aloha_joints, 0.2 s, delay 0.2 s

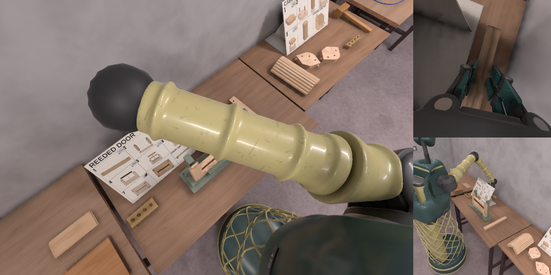R joints 106 -12 -21 81 -103 44 -128, 864 -189 78, 14 35 -93, 93 -36 0, 31. Torso joints 776. Base. Camera 355 -19 952, 19 -34 -92, -90 -44 -3
[1.849, -0.208, -0.372, 1.411, -1.800, 0.776, -2.227, 0.27, 0.776, 0.000, 0.000, 0.000]

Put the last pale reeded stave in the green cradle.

[1.992, -0.212, -0.414, 1.517, -1.852, 0.860, -2.219, 0.00, 0.776, 0.000, 0.000, 0.000]
